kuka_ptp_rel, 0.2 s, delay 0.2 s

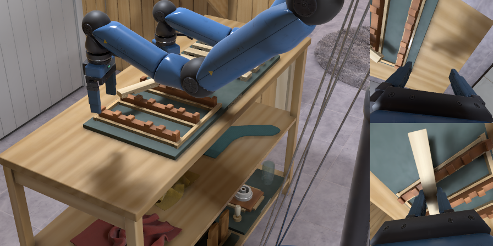R joints 5 21 85 0 -106 -57, 560 -255 94, 0 0 -100, -79 61 0, 29. L joints -15 40 69 0 -109 15, 634 69 177, 0 0 -100, 0 100 0, 94. Torso joints 745. Base. Camera -2 1337 999, 25 -80 -54, -96 -30 -1

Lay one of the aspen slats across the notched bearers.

R: PTP_REL {A1 -1.92, A2 1.47, A3 -3.58, A4 -0.17, A5 2.29, A6 -4.60}
R: GRIP(0.0)
L: PTP_REL {A1 -0.07, A2 -0.01, A3 0.04, A4 -0.04, A5 -0.03, A6 0.06}
